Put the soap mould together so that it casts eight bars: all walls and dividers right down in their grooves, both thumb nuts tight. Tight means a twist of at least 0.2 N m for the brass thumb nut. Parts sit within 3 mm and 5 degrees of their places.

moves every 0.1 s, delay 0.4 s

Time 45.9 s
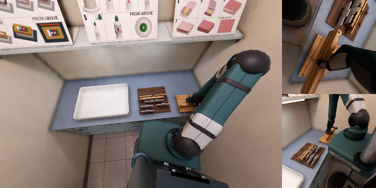C562 R619701336576565506441565548000t549536621i519544616m505533575e586560307

R518500503501515505500
R512507502500510503500
R505513501500505502500
R501510500
hold
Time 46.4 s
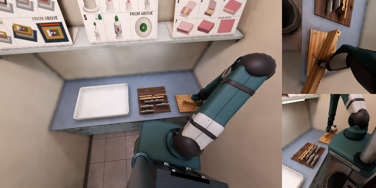C562 R629701337566573485451557566000t549536621i519544616m505533575e590561305

hold
hold
hold
hold
hold
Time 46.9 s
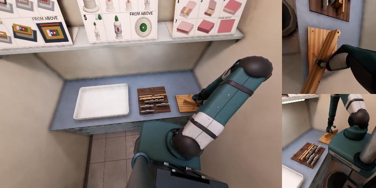C562 R632705337563575481455556569000t549536621i519544616m505533575e593565306

R499501500
R497503500
R498503500
R499502500
R500502500
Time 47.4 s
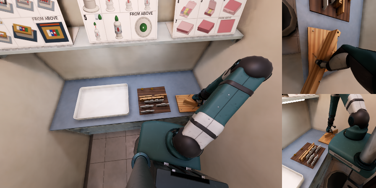C562 R631705337563575481455556569000t549536621i519544616m505533575e593565306

R500502500
R500503500
R500503500
hold
hold
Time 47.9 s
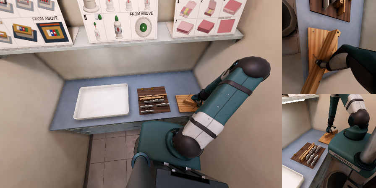C562 R631706337563575481454556569000t549536621i519544616m505533575e594566307

hold
R500502500
R500505499
R500506499
R500505500
R499504500
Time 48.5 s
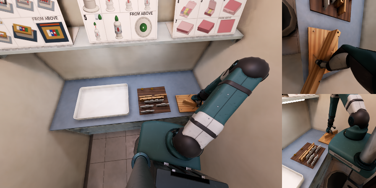C562 R631707337563575481454556569000t549536621i519544616m505533575e594567308

R499503500
R500503500
R501504500
R501504500
R500504500
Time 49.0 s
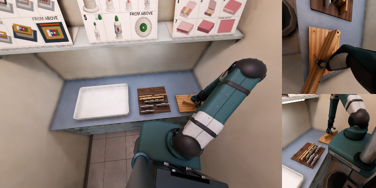C562 R631710337563575481454556569000t549536621i519544616m505533575e595570309

hold
hold
hold
R499501499499495498500
R498503499499491497500
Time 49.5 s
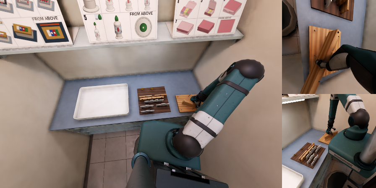C562 R631713337563575481454556569000t549536621i519544616m505533575e596572310

R497505499498490496500
R498504500498489496500
R498504500499489496500
R498504499499489495500
R497504499499489495500
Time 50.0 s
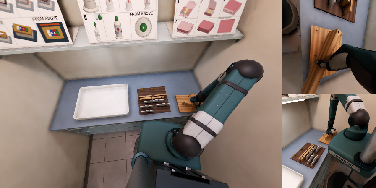C562 R631713337566573485451558566000t549536621i519544616m505533575e596572310

R497504499499489495500
R497504499499490495500
R497504499499490495500
R497504498499490494500
R497504498500491495500
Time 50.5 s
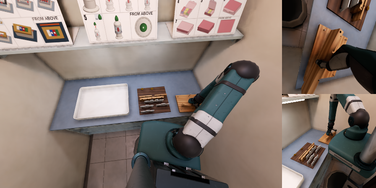C562 R630716338574567497444563553000t549536621i519544616m505533575e596575312

R498503499500495497500
hold
hold
hold
hold
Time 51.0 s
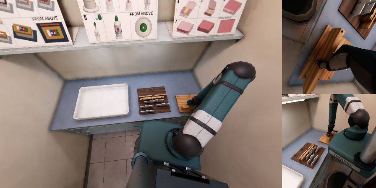C562 R628718338579560511442569542000t549535621i519543616m505533575e596577313

R500499499500502501500
R501499500501504501500
R501499500501505501500
R501499499501505502500
R502500499
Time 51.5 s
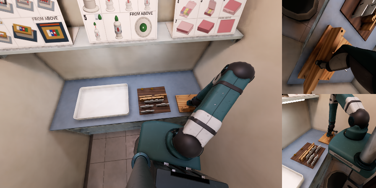C562 R628718338580559512442570541000t548534621i519543616m505533575e596578313

R501500499
hold
hold
hold
R500500500501500499500
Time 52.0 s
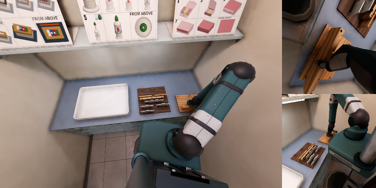C562 R629718338579561508442568546000t548534621i519544616m505533575e596578313

hold
R500500500500499499500
R500500500500499499500
R500503499501499499500
R500505499
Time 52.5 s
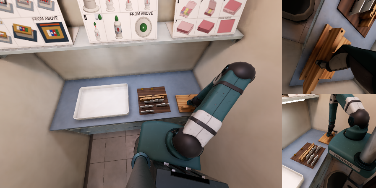C562 R629718338579561508443568546000t548535621i519544616m505533575e596578313

R500507499
R500508500500500500500
R500509499
R500509499
hold
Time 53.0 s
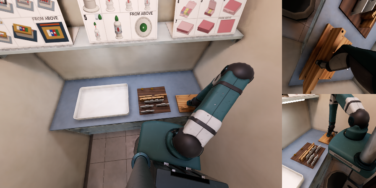C562 R629719338580559510443568546000t548535621i519544616m505533575e597579314

hold
hold
R500501500m500502495
Rt493505500
Rm500502496
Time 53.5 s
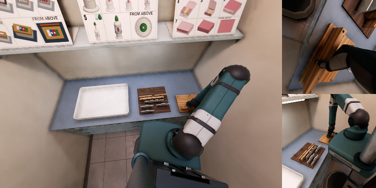C562 R629723337580559510444568546000t548535621i519544616m505533575e598583315

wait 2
Rt512494495i501492495
Rt512491495i501489493
Rt511489495i501488492
Rt510498496i499489492
Rt510505495
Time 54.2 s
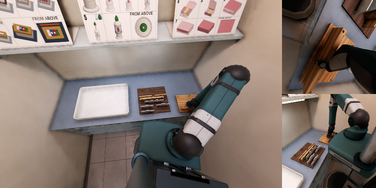C562 R629724337580559510443568546000t548534621i519544616m505536570e598583315

Rt510508495i499495496
Rt506506497i499501500
Rt502503499i501510507
Ri502513509
Ri502513509
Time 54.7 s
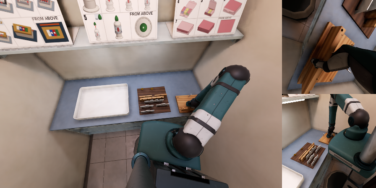C562 R629724338580559510444568546000t565528614i520534610m505536570e598583315

Ri500514509
Ri499510505
Rt498499502i500498499
Rt496499503i500492496
Rt495499503i500491495
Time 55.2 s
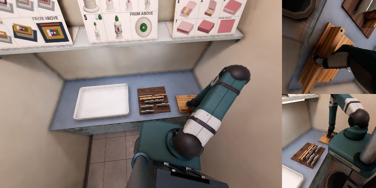C562 R629723337580559510443569546000t571533611i520542616m505536570e598583315

R499500501t496500502
Ri500498498
Rt499500501
hold
hold
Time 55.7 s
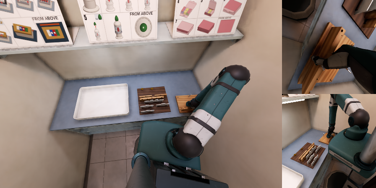C562 R629724337580559510443568546000t567532614i520542616m505536570e598583315

R501493501
R500485502
R499474502501502501500
R496467502503506502500
R490469504507514506500
R484476506511522509500
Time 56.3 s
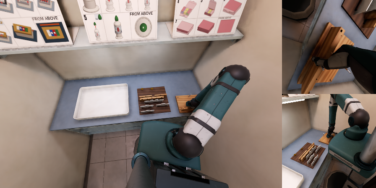C562 R629723338580559510443568546000t565532615i520540614m505536570e598582315

R482481507513526511500
R482483507513525511500
R486486506510520509500
R490490504507514507500
R494495502504507504500
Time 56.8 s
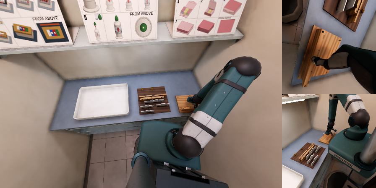C562 R625708339576565501449558563000t565532615i520540614m505536570e591569311

hold
R500500501500500500500
hold
R500500500t501500499
Rt498495502i500508506m500501500
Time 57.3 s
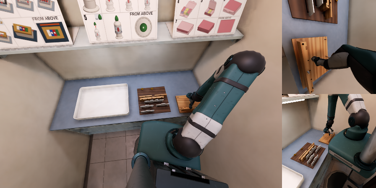C562 R618702341564576490466540585000t565532615i520540614m505536570e586562309

Rt486482508i499525512m500502500
Rt471467510i497548513m501504503
Rt463463506i496551505m501504502
Rt464473500i497539497m501504502
Rm500504502
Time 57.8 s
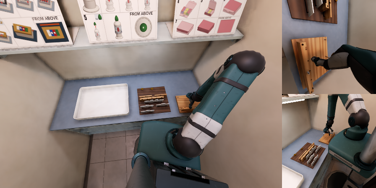C562 R617702342564576490466540585000t565531615i520542615m505536570e586562309

hold
hold
R487500501502501501500t499507501i500495501
R472499502503501503500t499517501i499488501
R457499503504501505500i500487501
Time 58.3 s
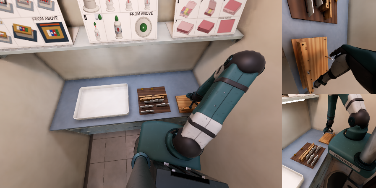C562 R617702342564576490466540585068t519490624i516603625m507542573e586562309

R447499504506502507500t500512500i500488500
R443499504506502508500t500513500i500488500
R442500505506502509500t500515500i500488500
R440500505506502510500t500513500i500488500
R439500505505502511500t500510500i500488500
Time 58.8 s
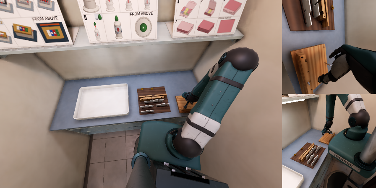C562 R604702342559580493465533588049t515504624i515592625m506544574e581561312

R439499505504502512500t500498500i500498500
R440499505504501512500t501507499i501491499m500500499
R440500505504501512500t500502500i500495500m500500501
R439500505503501513500t500504500m500500501
R439501505502501513500t500504499i500495499m500500501
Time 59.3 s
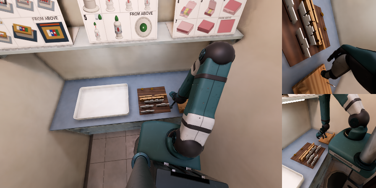C562 R573702345544590500464518592022t515521624i515573626m506544574e565560318

R439503504501501513500t501518496i502483495m500500497
R440506504500502513500t500505499i500495499m500500499
R440508505499502513500t500496501i499506501m500500501
R440511505498502513500i498511503m500500502
R441514505498503513500
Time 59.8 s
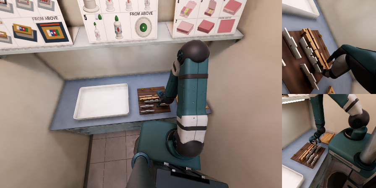C562 R545702347525597504464506593016t515525624i516568625m506543575e545560321

R442515505497503512500
R445515504497502511500
R455513503497502509500
R468509502498502506500
R482504501499501504500
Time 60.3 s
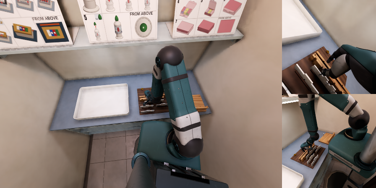C562 R510708350500600500468500595015t515526624i515568625m506544575e526566322

hold
hold
hold
hold
R502511499
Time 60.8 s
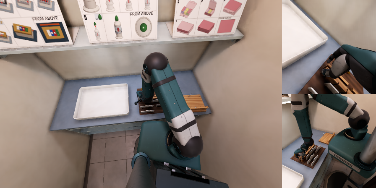C562 R493713352489599496471500596016t515525624i515568626m506544575e514573321

R504521498
R504524499500500499500
R504522500
R505517500
R506511500
R507505500501500499500
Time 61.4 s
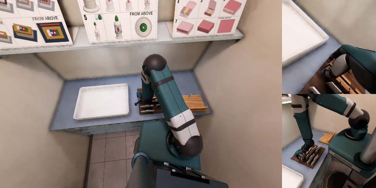C562 R493717351489599497471500596016t515525624i515568626m506544575e513577323

R509502500
R509500501501501499500
R509499501
R506498501
R503494501
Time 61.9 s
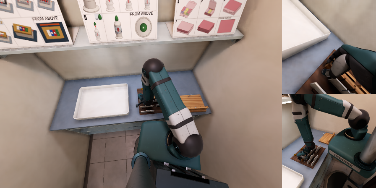C562 R496725351490599497471500596016t515525624i515568626m506544575e513585327

R501485500
R502476500
R511474502500502499500
R522477505500504498500
R534486509500506498500
